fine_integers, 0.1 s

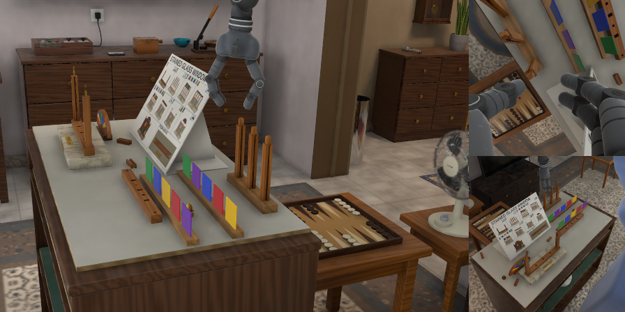R 896 -401 247, -8 1 -100, -85 52 7, 49, tips 0 -43 177, 15 29 178, -15 29 178. Base. Camera 349 -1748 610, 36 87 -34, 93 -37 4
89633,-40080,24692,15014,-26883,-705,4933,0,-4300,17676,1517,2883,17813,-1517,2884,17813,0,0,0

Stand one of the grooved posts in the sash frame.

91788,-40964,23228,15942,-26344,-565,3545,0,-3100,17676,1517,2483,17813,-1517,2484,17813,3,4,3
